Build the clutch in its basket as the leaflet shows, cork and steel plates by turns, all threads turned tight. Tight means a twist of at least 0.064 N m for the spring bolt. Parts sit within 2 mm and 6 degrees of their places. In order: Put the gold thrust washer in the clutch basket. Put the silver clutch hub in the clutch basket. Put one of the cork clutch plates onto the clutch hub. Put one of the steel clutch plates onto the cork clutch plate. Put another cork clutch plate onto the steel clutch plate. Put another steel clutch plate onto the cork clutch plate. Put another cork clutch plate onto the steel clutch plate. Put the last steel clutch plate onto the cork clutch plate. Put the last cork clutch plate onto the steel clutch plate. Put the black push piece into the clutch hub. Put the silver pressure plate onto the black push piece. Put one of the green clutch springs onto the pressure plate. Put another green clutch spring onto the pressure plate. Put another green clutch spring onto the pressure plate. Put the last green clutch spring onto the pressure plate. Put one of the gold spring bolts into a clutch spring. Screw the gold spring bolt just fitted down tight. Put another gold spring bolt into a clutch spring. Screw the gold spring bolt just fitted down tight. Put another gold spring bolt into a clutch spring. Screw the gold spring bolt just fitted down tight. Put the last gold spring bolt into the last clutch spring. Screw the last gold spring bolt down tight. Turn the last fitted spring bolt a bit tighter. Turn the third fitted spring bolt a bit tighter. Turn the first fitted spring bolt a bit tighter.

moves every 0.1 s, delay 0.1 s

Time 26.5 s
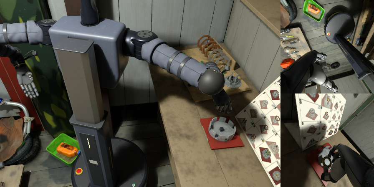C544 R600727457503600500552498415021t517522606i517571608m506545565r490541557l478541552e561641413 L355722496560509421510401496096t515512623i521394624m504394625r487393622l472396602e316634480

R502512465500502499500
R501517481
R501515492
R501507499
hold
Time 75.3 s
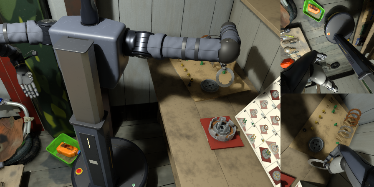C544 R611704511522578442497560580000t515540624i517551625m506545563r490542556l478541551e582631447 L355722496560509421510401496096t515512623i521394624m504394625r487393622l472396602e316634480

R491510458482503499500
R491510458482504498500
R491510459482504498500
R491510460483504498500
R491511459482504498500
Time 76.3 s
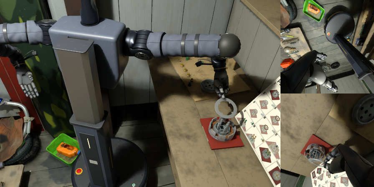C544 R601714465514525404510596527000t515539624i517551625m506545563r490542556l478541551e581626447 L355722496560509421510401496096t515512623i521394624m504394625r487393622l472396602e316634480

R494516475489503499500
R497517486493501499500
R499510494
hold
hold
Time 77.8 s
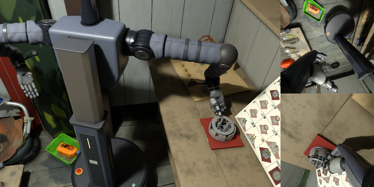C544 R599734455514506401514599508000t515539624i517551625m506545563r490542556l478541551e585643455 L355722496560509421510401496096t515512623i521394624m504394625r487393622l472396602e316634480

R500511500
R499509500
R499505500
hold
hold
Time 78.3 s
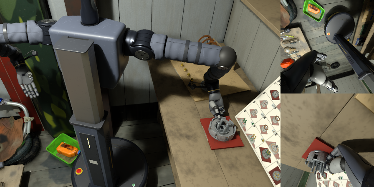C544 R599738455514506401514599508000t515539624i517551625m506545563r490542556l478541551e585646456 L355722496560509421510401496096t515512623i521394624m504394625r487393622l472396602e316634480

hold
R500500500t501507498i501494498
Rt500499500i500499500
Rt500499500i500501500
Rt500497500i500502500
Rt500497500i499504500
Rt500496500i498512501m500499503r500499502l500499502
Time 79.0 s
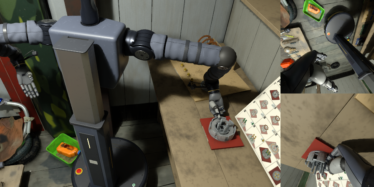C544 R599738455514506401514599508000t515536624i517552626m506545563r490542556l478541551e585646456 L355722496560509421510401496096t515512623i521394624m504394625r487393622l472396602e316634480

Rt500496500i498515500m500499506r501497503l500499504
Rt500499500i498515499m500500506r500499506l500499503
Ri499513497m500500503r500500504l501499505
Rm500500502r500500503
R501503503i498516502m500500502r500500502l501499504
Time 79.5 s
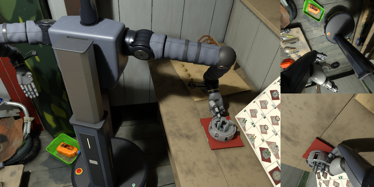C544 R599737455514506401514599508002t515533624i517556622m507544569r490540562l478540556e585645456 L355722496560509421510401497096t515512623i521394624m504394625r487393622l472396602e316634480

R500503510i497517503m500500502r500500502l500500502
R499500514i497515503m500500502r500500502l500500501
R499497518i498512503m500500502r500500502
R500489516m500500502
R500479511i500498501
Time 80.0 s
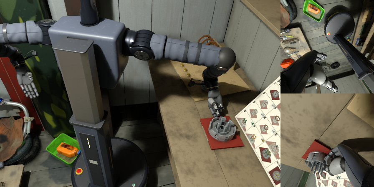C544 R598736461514506401514599508010t515533624i514572626m507544573r490540565l479539559e585647457 L355722496560509421510401496096t515512623i521394624m504394625r487393622l472396602e316634480

R499476506i501490500m500500501
R499478504i501489499
R499485503i501492499
R500494502
hold
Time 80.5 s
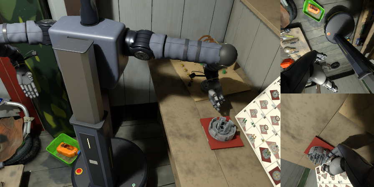C544 R598725465515506401514599508004t515533624i515561625m507544574r490540566l479539559e585642455 L355722496560509421510401496096t515512623i521394624m504394625r487393622l472396602e316634480

hold
hold
R501497513504499500500t500496500i499503500
R501494527508498500500
R501492539512496500500
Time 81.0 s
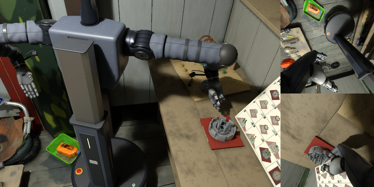C544 R598724469515510402514598512006t515531624i515562625m507544574r490540566l479539559e585642456 L355722496560509421510401496096t515512623i521394624m504394625r487393622l472396602e316634480

R502491548516495500500i500501500
R502490552517495500500
R502490552517495500500
R502490552517496500500
R502490552517496501500
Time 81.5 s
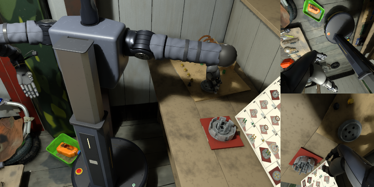C544 R599721493523536410511591539009t515530624i515563625m507544574r490540566l479539559e586644458 L355722496560509421510401496096t515512623i521394624m504394625r487393622l472396602e316634480

R503490552517495501500
R502490551517495500500
R502490551517495500500
R502490551518495500500
R502491551518495500500e501506516
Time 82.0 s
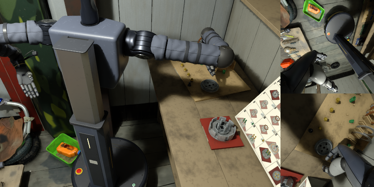C544 R601716526531566431505571570009t515530624i515563625m507544574r490540566l479539559e586652466 L355722496560509421510401496096t515512623i521394624m504394625r487393622l472396602e316634480

R503491551517495500500e500508517
R503490551517495500500e499510517
R502492550518495500500
R502492551518495500500
R503491550518495500500
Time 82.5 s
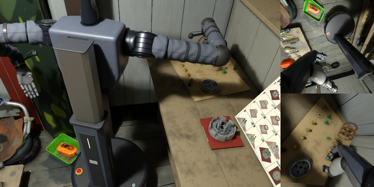C544 R602711556535584460497544590009t515530624i515563625m507544574r490540566l479539559e586657476 L355722496560509421510401496096t515512623i521394624m504394625r487393622l472396602e316634480

R503491550518495500500
R503492551518495500500
R503493551518495500500
R502493550517495500500
R502493548517495499500
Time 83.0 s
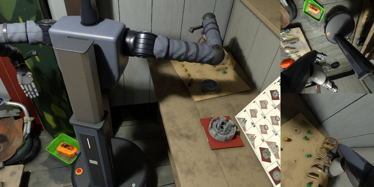C544 R604707586537593493488512599009t515530624i515563625m507544574r490540566l479539559e583664489 L355722496560509421510401496096t515512623i521394624m504394625r487393622l472396602e316634480

R503495545516496499500
R505503532512497500500
R506509519507498500500
R505508508
hold
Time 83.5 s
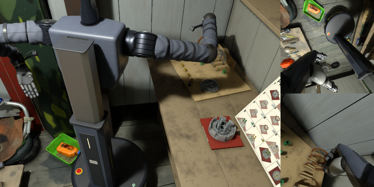C544 R606707604537592514483492598009t515530624i515563625m507544574r490540566l479539559e579668497 L355722496560509421510401496096t515512623i521394624m504394625r487393622l472396602e316634480

hold
hold
R504509500501500500500e501500500
R508517501501500501500
R510520501
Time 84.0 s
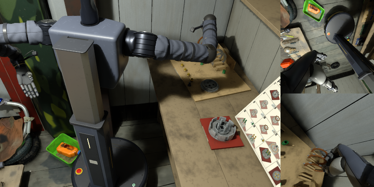C544 R607710605537592515482491598009t515530624i515563625m507544574r490540566l479539559e579669497 L355722496560509421510401496096t515512623i521394624m504394625r487393622l472396602e316634479

R509520502500500501500
R507517502
R505512501
R502507500
hold
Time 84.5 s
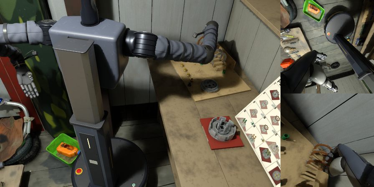C544 R611719606535592515482491598009t515530624i515563625m507544574r490540566l479539559e577672500 L355722496560509421510401496096t515512623i521394624m504394625r487393622l472396602e316634479

hold
hold
Rt500505500i500496500
hold
Rt500505500i500496500
Rt500504500i500496500
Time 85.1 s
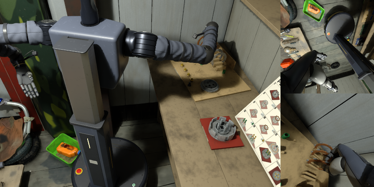C544 R611719606536592515483491598003t515534624i516560625m507544574r490540566l479539559e577672500 L355722496560509421510401496096t515512623i521394624m504394625r487393622l472396602e316634479

Rt500504500i500496500
Rt500504500i500495500
Rt500504500i500495500
Rt500504500i501495500
Rt500502499i500497499
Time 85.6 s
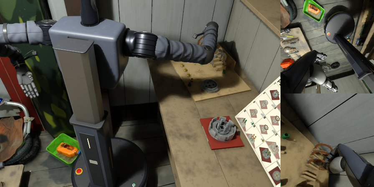C544 R611719606536592515483491598000t515539625i516555626m507544574r490540566l479539559e577672500 L355722496560509421510401496096t515512623i521394624m504394625r487393622l472396602e316634479

Rt501507497i501493497m500500499r500500499l500500499
Rt502512495i502489495m500500497r500500497l501500497
Rt502515494i502491495
R499495500m500500497r500500497l501501497
R496484499t502514495m500500497r500500497
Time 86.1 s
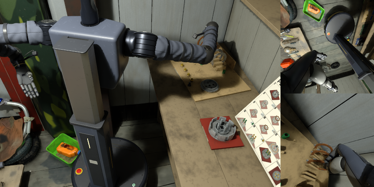C544 R611719606536592515483491598000t515539624i517552626m507544571r490540563l479539557e577671500 L355722496560509421510401496096t515512623i521394624m504394625r487393622l472396602e316634479

R495476498i502489495m500500497l500500498
R494475498t502511497m500500497r500500497l500500498
R495481499
R498491500m500500497r500501497l500501498
hold
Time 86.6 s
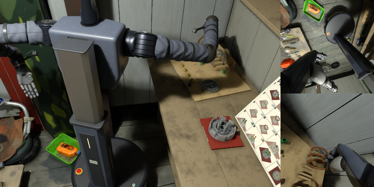C544 R609709605536592515483491598000t515540624i517554625m507544567r490540559l479540554e579668498 L355722496560509421510401496096t515512623i521394624m504394625r487393622l472396602e316634479

Rm500500497l500501498
Rm500501498r499501499
R499493500
R499480500
R500467500m500500499r500502499
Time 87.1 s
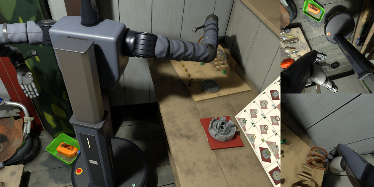C544 R609706605536592515483491598000t515540624i517554625m507545563r490541557l478541551e580667498 L355722496560509421510401496096t515512623i521394624m504394625r487393622l472396602e316634479

R500457500
R500458490497501500500
R499469474492502500500
R498483460488504500500
R498494452485505501500e509485475
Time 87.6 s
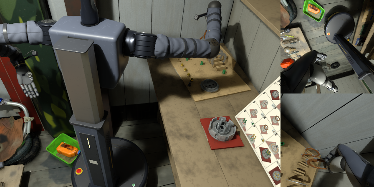C544 R609688600536593510484496599000t515540624i517554625m507545562r490543556l478541551e582660496 L355722496560509421510401497096t515512623i521394624m504394625r487393622l472396602e316634479

R499502449484505501500e508487474
R499504449484505501500e507487475
R498506449483505500500
R498506449484505500500
R499508448484505501500
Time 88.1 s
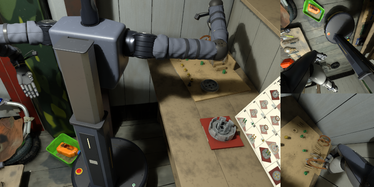C544 R607687568535591477494527596000t515540624i517554625m507545562r490543556l478541551e586652478 L355722496560509421510401496096t515512623i521394624m504394625r487393622l472396602e316634479

R499508448484505501500
R499509449484504501500
R500510449484504501500
R499512449483505501500
R499512449484505500500
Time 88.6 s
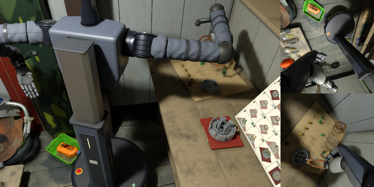C544 R607692539531580449502554584000t515540624i517554625m507545562r490543556l478541551e587646464 L355722496560509421510401496096t515512623i521394624m504394625r487393622l472396602e316634479

R499513450484505500500
R498514450484505501500
R498515450485504501500t503511496
R498515450485504500500
R496516450485504500500
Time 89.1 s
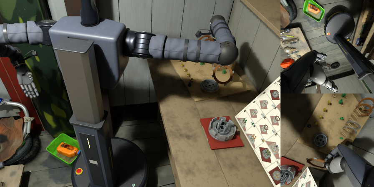C544 R606699509526561425508576564000t516540624i517554625m507545562r490543556l478541551e584637452 L355722496560509421510401496096t515512623i521394624m504394625r487393622l472396602e316634479

R495517451485504500500
R495517451485504500500
R495518451485504500500
R494518451485505500500
R493519451485504500500
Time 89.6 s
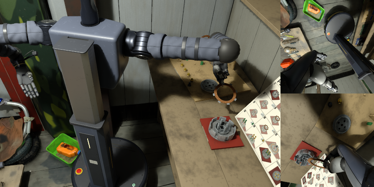C544 R603708481519536409513591539000t516540624i517554625m507545562r490543556l478541551e582630447 L355722496560509421510401496096t515512623i521394624m504394625r487393622l472396602e316634479

R493519453485504500500
R493518454486504500500e500501499
R494518463489503500500
R496519478493501500500
R498516489
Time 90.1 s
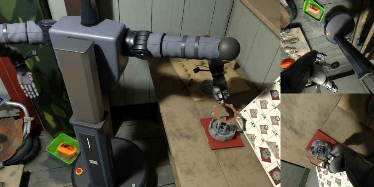C544 R599717457513512402515598514000t516540624i517554625m507545562r490543556l478541551e582631448 L355722496560509421510401496096t515512623i521394624m504394625r487393622l472396602e316634479

R499508497499500500500
R500501500
hold
hold
R500505500502498498500
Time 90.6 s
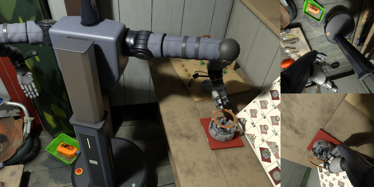C544 R599720455513510401515598512000t516540624i517554625m507545562r490543556l478541551e583632449 L355722496560509421510401496096t515512623i521394624m504394625r487393622l472396602e316634479

R500511499503496497500
R499517499502497498500
R499521500501499499500
R500521500
R500519500
